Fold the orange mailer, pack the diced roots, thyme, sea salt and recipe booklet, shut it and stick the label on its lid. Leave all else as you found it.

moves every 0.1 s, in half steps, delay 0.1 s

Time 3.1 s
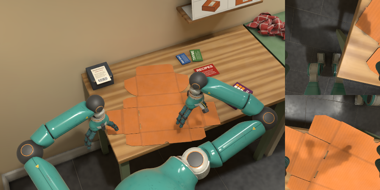C550 R550805481501600500418500443126t500425646i512574647m488574647e614767449 L449812460500600500581500558126t500575645i512426647m488426647e392764412

hold
B500499497
B501497488
B503495475
B504492462
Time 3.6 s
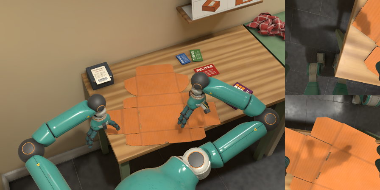C550 R553805481501600500416501445126t500425646i512574647m488574647e616767448 L451812461500600500583499556126t500575645i512426647m488426647e393764414

B505489451
B505487441
B506485434
B506484428
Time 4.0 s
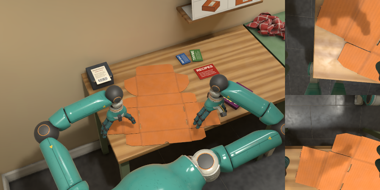C550 R573805477501600500409501459126t500425646i512574647m488574647e629767436 L470812473500600500590500543126t500575645i512426647m488426647e403764433

B507483424
B507483424
B506483424
B506483425
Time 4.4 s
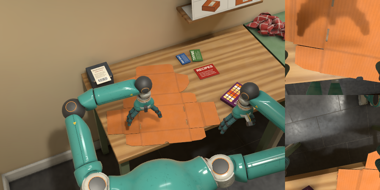C550 R601805465501600500402500480126t500425646i512574647m488574647e646767413 L499812485500600500598500521126t500575645i512426647m488426647e425764460

B506484429
B506486438
B505488446
B504490455
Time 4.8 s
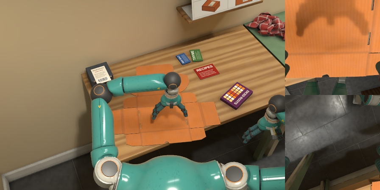C550 R624805449500600500400500500126t500425646i512574647m488574647e658767389 L528812489500600500600500501126t500575645i512426647m488426647e452764480

B503493466
B502496479
hold
hold
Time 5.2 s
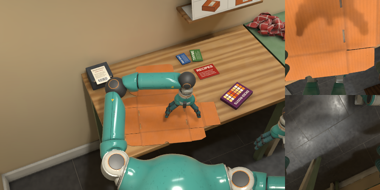C550 R633805441500600499400500509126t500425646i512574647m488574647e661767375 L541812489500600500600500492126t500575645i512426647m488426647e466764489

hold
hold
hold
hold
R500494500e504504504 L500492500e500500500
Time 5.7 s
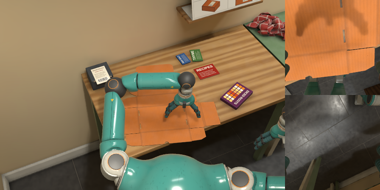C550 R632805441500600499400500509126t500425646i512574647m488574647e661767375 L540812489500600500600500492126t500575645i512426647m488426647e466764489

R500482500e506504508 L500482500e502494500
R500470500e508498512 L500470500e504486498
R500460498e509492514 L500460500502500500500e504478498
R500454498502500500500e507484514 L500452500e504468496
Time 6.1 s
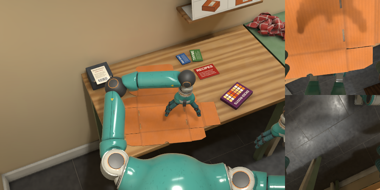C550 R632801441500600500400500509126t500425646i512574647m488574647e662767377 L540808489500600500600500492126t500575645i512426647m488426647e466763489

R500454500e504476510 L500454498e504464494
R500462500e502474508 L500460500e502466494
R500466500e502474506 L500466500e502468496
R500462500e502470506 L500462500e502466494
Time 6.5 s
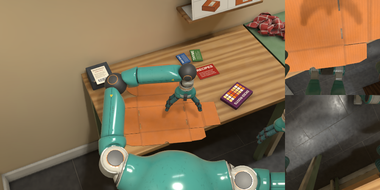C550 R632791441501600500400501509126t500425646i512574647m488574647e663763379 L540798489500600501600500492126t500575645i512426647m488426647e467755487

R500462500e502468504 L500460500e502462494
R500460500e502466502 L500458500502500500500e502460492
R500460500e502466502 L500458500e502460492
R500462498e502464500 L500460498e500460490
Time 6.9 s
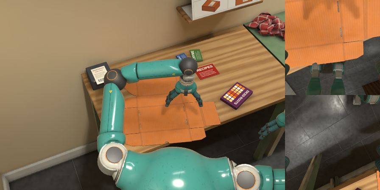C550 R632783441501600501400500509126t500425646i512574647m488574647e664756380 L540789489500600501600500492126t500575645i512426647m488426647e467747486

R498456500502500500500e500458498 L500456498e499454488
R500460500e500458496 L502460500e499456488
R500460498e500458496 L500460500e501456486
R500458500e500454496 L500458500e499454484
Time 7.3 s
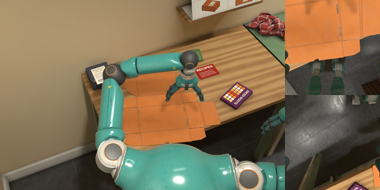C550 R632774441501600501400501509126t500425646i512574647m488574647e664747380 L540780489500600502600500492126t500575645i512426647m488426647e467738483

R500458500e500452496 L500458498e499454482
R500460500e498450492 L500460498e501454478
R500460500e498444490 L500460500e501452476
R500464500e496442488 L500466502e503456474
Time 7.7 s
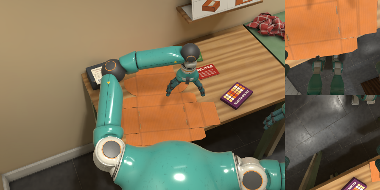C550 R632765441501600501400500509126t500425646i512574647m488574647e664737379 L540771489500600502600500492126t500575645i512426647m488426647e467728480

R500472502e495442486 L500476502e503462472
R498486504498500500500e496450490 L502490502498500500500e503476476
R500500504496500500500e498474498 L500504502496500500500e503494488
Re500498504 L500510502
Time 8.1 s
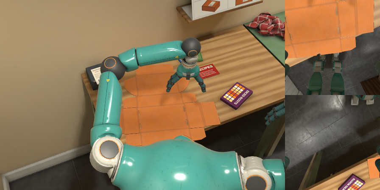C550 R632759441501600501400501509126t500425646i512574647m488574647e662725377 L540765489500600501600500492126t500575645i512426647m488426647e468720474

hold
hold
hold
Rt500503500i500497500m500497500 L517498485490488488500t500497500i500503500m500503500
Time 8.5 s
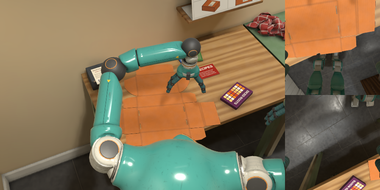C550 R632760441501600499400501509126t500425646i512574647m488574647e662724377 L540767490500600499600500492126t500575645i512426647m488426647e468721474

Rt500512500i500489500m500489500 L541502470477476475500t500488500i500512500m500512500
Ri500488500m500488500 L562498453462460464500t500488500i500512500m500512500
Rt500510499i500489499m500489499 L576486445452450458500t500490500i500511500m500511500
Rt500507499i500490499m500490499 L578472447444444458500t500493500i500511500m500511500
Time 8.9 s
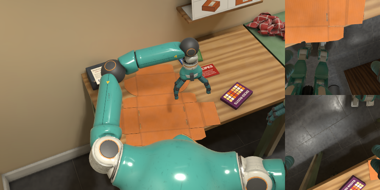C550 R632760441501600499400501509112t500435646i512564647m488564647e662724377 L549767483517597485598484511112t500565646i512436647m488436647e467726475

Rt500506500i500489500m500489500 L576460455440442462500t500494500i500511500m500511500
Rt500506500i500488500m500488500 L571448469437440467500t500494500i500504500m500504500
Rt500506500i500487500m500487500 L565440483433440471500t500494500i500504500m500504500
Rt500507500i500488500m500488500 L558436498431442473500t500497500i500500499m500500499
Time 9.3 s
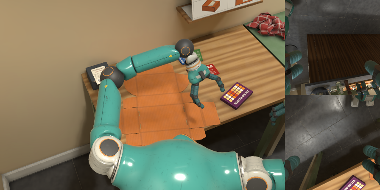C550 R632760441501600499400501509092t500442646i512552647m488552647e662724377 L565759473553576462577476559093t500557646i512447647m488447647e465736476

Rt500508500i500488500m500488500 L550436510431446477500t500498501i500506500m500506500
Rt500509500i500488500m500488500 L541436524429446479500t500500499i500502500m500502500
R496500502500500504500t500509500i500488500m500488500 L534436539427446481500t500498499
R474510509505498518500t500509500i500495500m500495500 L526442551425448483500t500490500i500507500m500507500
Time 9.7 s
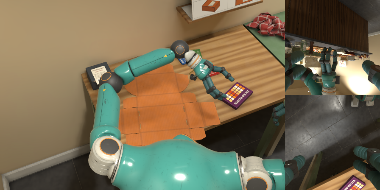C550 R632760441501600499400501509069t500451646i512537647m488537647e662724377 L577744474581543459542507590087t500554646i512450647m488450647e463743476

R445518520511496536500t500509500i500495500m500495500 L520446559423450483500t500497500i500500499m500500499
R411520534518494557500t500512500i500496500m500496500 L511454570423452483500t500495500i500504500m500504500
R384514543521496575500t500512500 L503462580421452485500t500503500i500497500m500497500
R370494549524500585500t500506499i500494499m500494499 L496474586421452485500
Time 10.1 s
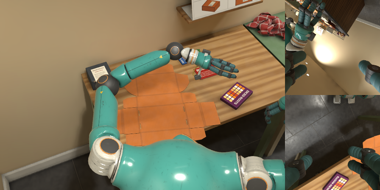C550 R621763446476597507403476506050t500462646i512530647m488530647e663727376 L582732487596514477512555583079t500549646i512453646m488453646e460746476

R372472551522504587500t500502500i500499500m500499500 L490484589421454485500i500497500m500497500
R378450553518508589500t500505499i500497499m500497499 L480496593421456485500
R392438553514510588500t500502500i500502500m500502500e501502516 L474506591425456485500
R420442549509512574500e501496518 L473514577437464489500
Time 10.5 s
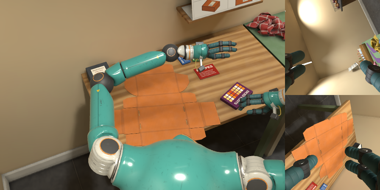C550 R592758457425563521436423500040t500469645i512526646m488526646e664731376 L581728508600499507498592539083t500551646i512451647m488451647e454741475

R448450540502514558500e499496520 L474516557452472490500
R457456536500512550500e501498522 L476518549458476492500
R459458534500510546500e499494530 L478518545462478494500
R467464535496510540500e501502532 L478518539466478493500
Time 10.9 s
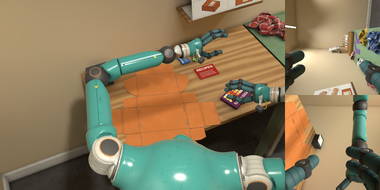C550 R578746467407522530477403500039t500471645i512528646m488528646e664729381 L575731522595500530501600499084t500551646i512450647m488450647e451733474

R475472535492512536500e505538534 L477522535468480493500
R477474533490512536500e505568534 L477524533470482495500
R475474533489510534500 L477524531470482495500
R474476537488510537500 L473526533466478493500
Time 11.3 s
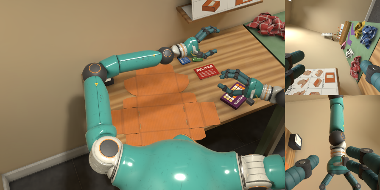C550 R572738474407497538505400506039t500471645i512528646m488528646e664736388 L570736531590505543507597475084t500551646i512450647m488450647e450726473

R458484560472518547500 L460546544452468490500
R441494581456524556500 L444566552435460489500
R419526583442524548500 L430582551427452485500
R405562572431520533500 L424590543425448485500e508466492
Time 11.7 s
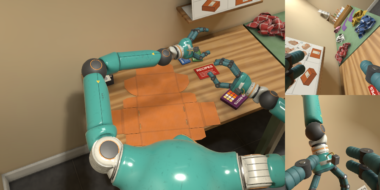C550 R563734487418476552540411521039t500471645i512528646m488528646e661760403 L562746540580518558522581445084t500551646i512450647m488450647e451719472

R396590546431516515500e414602586 L419600525425446487500e508472492
R397604520436512499500e417576572 L416602511425446489500e508474492
R408612496443506484500e430542561 L418604493428444491500e512470492
R417616479449504474500e444520554 L415606482428442493500
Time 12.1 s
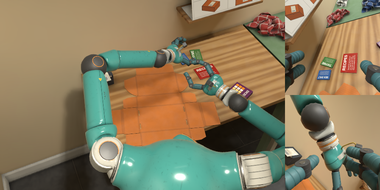C550 R542751499428494569556436552039t500471645i512528646m488528646e644782422 L544767547557546568554540426084t500551646i512450647m488450647e451713470

R428622463453502466500e450504552 L414604464428440495500
R442620448456500460500 L414596450430438499500
R459622436460498452500 L415594429430438503500
R477620427464496443500 L419584419430440505500
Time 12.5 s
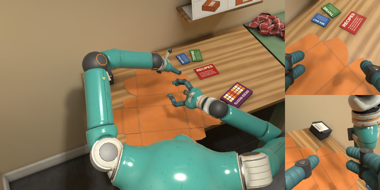C550 R527778492433534566544447572040t500471645i512528646m488528646e633785433 L525790540532578554585503447084t500551646i512450647m488450647e453709469

R503618420469494435500 L422570405430440509500
R523608419473494433500e462476542 L426558399434442513500
R535584432480494441500e468476537 L440540408447452514500
R538560450488494452500 L457528430459464514500
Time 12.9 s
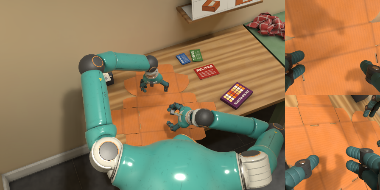C550 R526803475455573551519452585040t500471645i512528646m488528646e624782442 L507807521509598519599493490084t500551646i512450647m488450647e449713470

R527554467493496470500 L494538462476480509500
R511550480 L528552491e539532518
R504536490 L528544501e535526515
R500512496 L512516501
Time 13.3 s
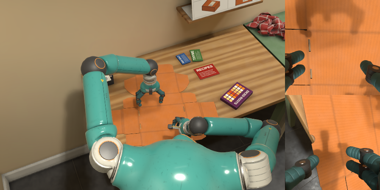C550 R532816466472585545505454589040t500471645i512528646m488528646e621782444 L504816511500600501600500508084t500551646i512450647m488450647e452718472

hold
hold
hold
hold
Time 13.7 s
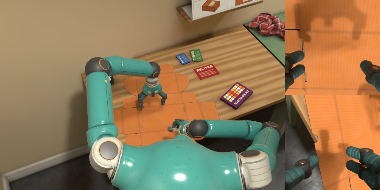C550 R532818466472585545506455589040t500471645i512528646m488528646e621783443 L505818511500600501600500508084t500551646i512450647m488450647e454719472

R510548504500498500500 L500518502498498502500
R518590507500494500500 L498538502
R524590509e536524456 L496556502498498504500
R522556511e527508473 L496554502500496506500
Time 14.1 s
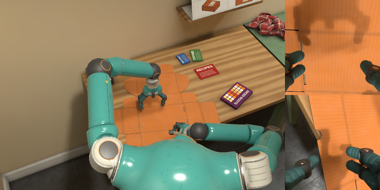C550 R533825466472585544504455589040t500471645i512528646m488528646e625787438 L505820511499600500600501509084t500551646i512450647m488450647e455722473

R513528521e514498491 L498546502
R501510530e500494506 L500536502
R495498530 L500526500
R495494522 L498520500
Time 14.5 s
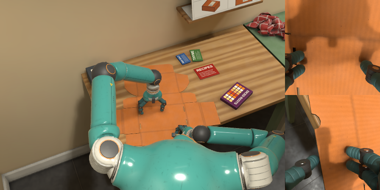C550 R537835471471585544503455589040t500471645i512528646m488528646e628787436 L504832511497600500599503511084t500551646i512450647m488450647e459728475

R497482516498500496500 L498518498
R495468516494498490500t500505499i500498500m500498500
R489456524489496484500t500510498i500495499m500495499 Lt500501500
R483448535485496479500t500514497i500492499m500492499
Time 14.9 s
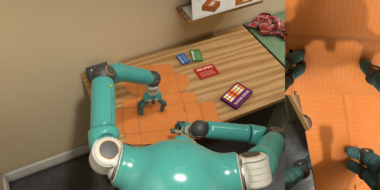C550 R536832473473587542501457590043t500467646i512528646m488528646e625784440 L505833511499600501599501511083t500551645i512450646m488450646e458729475

R478446545483498477500t500514497
R474450551483498475500t500501500i500504501m500504501
R472460557483498475500t500497501
R471470563485500479500t500497501
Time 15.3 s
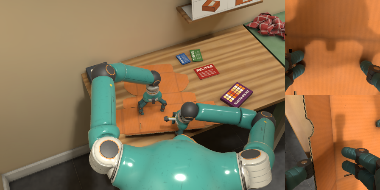C550 R533823481488595530493469595031t500473645i512522645m488522645e613774452 L505833512499600501599501511084t500551645i512450646m488450646e458729475

R475484563492500488500e443464530
R478496559498500496500t500505500
R484506551t500507499 Lm500500501
R488510539t500508499 Lt500501501
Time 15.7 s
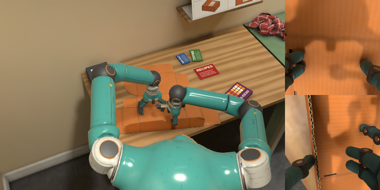C550 R529820493497597523489477597045t500465646i512528646m488528646e602767459 L505833512499600501599501511084t500551645i512450646m488450646e458729475

R489508524t500508499
R495502512t500509499
hold
Rt500508498
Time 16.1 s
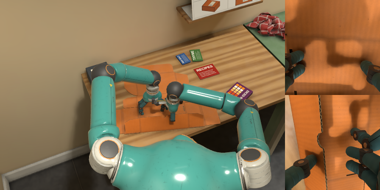C550 R527821498497597523489477597042t500468646i512528646m488528646e599767460 L505832512498600501599501511084t500551645i512450646m488450647e458729475

R500500504500500500500t500508498
R500498500t500504499i500495500m500495500
R501492486t500501500
R505486470
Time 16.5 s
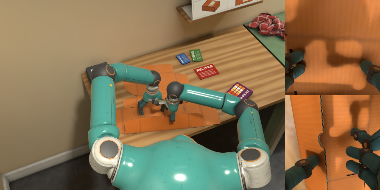C550 R527821498497597522489478597039t500471645i512527646m488527646e599767460 L505832512499600501599501511084t500551645i512450646m488450647e458729475

R508494456i500495500m500495500
R510506448504500502500i500495500m500495500
R509522436514500501500 Lt500500501
R509528434520500501500i500495500m500495500
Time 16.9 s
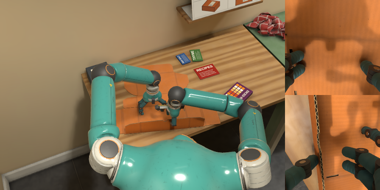C550 R528820489496597524489476596033t500471646i512521646m488521646e603769458 L505832512499600500599501511084t500551645i512450646m488450647e458729475

R506518456514500501500i500495500m500495500
Ri500495500m500495500 Lm500500499
Ri500495500m500495500
Ri500495500m500495500
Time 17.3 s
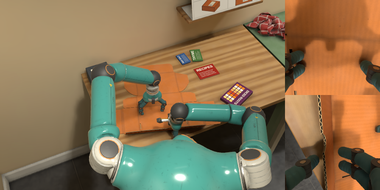C550 R529823479496594534490466593027t500471646i512516646m488516646e606773456 L505832512499600501599501511084t500551646i512450646m488450647e458729475

Ri500495500m500495500
Ri500495500m500495500
Ri500495500m500495500
Ri500495500m500495500
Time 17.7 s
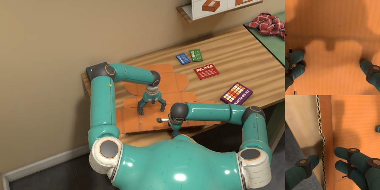C550 R529823479496594533490466594022t500471646i512510647m488510647e606773456 L505833512499600501599501511084t500551646i512450646m488450646e458729475

Ri500495500m500495500
Rt500508498i500496498m500496498
Rt500505500i500498500m500498500
Rt500505500 Lt500501500
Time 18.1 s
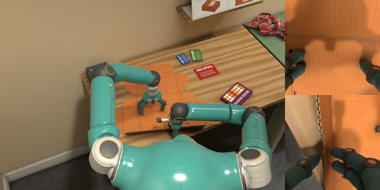C550 R529823479496594533490466594015t500473645i512505646m488505646e606773456 L505833512499600501599501511084t500551646i512450646m488450646e458729475

Rt500503501 Lm500500501
Rt500504500
Rt500505500
R500502502t500505500
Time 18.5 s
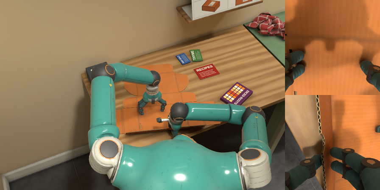C550 R529823479496594533489466594009t500478645i512504647m488504647e606773456 L505833512499600501599501511084t500551645i512450646m488450646e458729475

Rt500505500
Rt500505500
Rt500505498i500496498m500496498
Rt500513494i500489495m500489495
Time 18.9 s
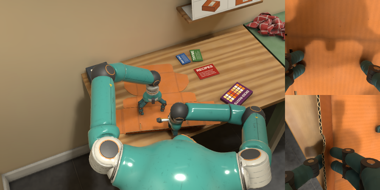C550 R529823479496594533489466594003t500484646i512504647m488504647e606773456 L505833512499600501599501511084t500551645i512450646m488450647e458729475

Rt500520489i500483491m500483491
R498498510494500498500t500521489i500483491m500484491 Lt500500501
R497494520482500497500m500484491
R497496530468500495500m500484492
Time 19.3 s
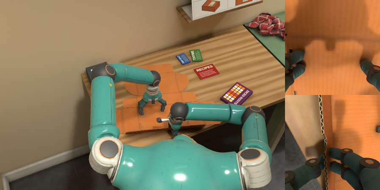C550 R529823480496595532489468594000t500487644i512501645m488501645e605773456 L505833512499600501599501511084t500551645i512450646m488450647e458729475

R495500532456500494500
R497506526462500496500e468484511 L492492496498500502500
R499514512e484494505 L484456497498500500500
R500516502496500500500 L474428495504516490500t500499500
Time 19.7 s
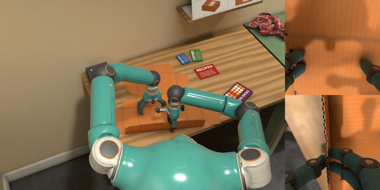C550 R529823485499600506489494599000t500487644i512501645m488501645e599769459 L504832511499600500599501511085t500552646i512450646m488450647e457729475

L459428484505542478500t500500499
L447442476509564472500e380472455
L443454474515574467500e374490445
L445458474521576467500e375504435
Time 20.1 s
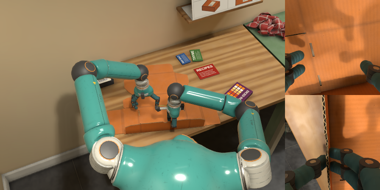C550 R529823486499600504489496599000t500487644i512501645m488501645e599769459 L496817508513599503598488483084t500551646i512450646m488450647e438720468

L443458472525578467500e381516425
L447466468533574467500e390522417
L452484458539564464500e400528410
L458502452543554466500
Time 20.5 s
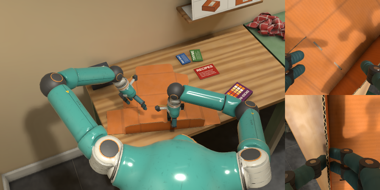C550 R529823486499600504489496599000t500487644i512501645m488501645e599769459 L485808503539592506568476431084t500551645i512450646m488450647e412722453

L464506453543544470500
L470510455541536472500
L474512459541532474500
L476512463539528478500
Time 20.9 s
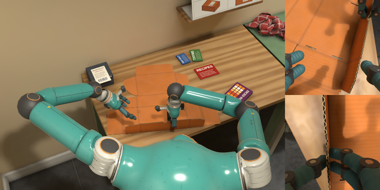C550 R529823486499600504489496599000t500487644i512501645m488501645e599769459 L478809494560579514539486409084t500551645i512450646m488450647e396729435

L481516471533522483500
L489538484522512489500
L500562502
L508564512502502500500e505554520
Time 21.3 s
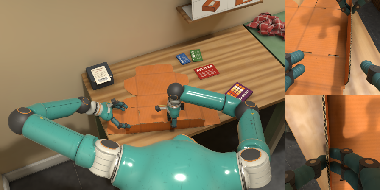C550 R529823486499600504489496599000t500487644i512501645m488501645e599769459 L473813486574564521521507403084t500551645i512450646m488450647e390735425

L507550518e505550516
L502528536
L500512554
L507500564
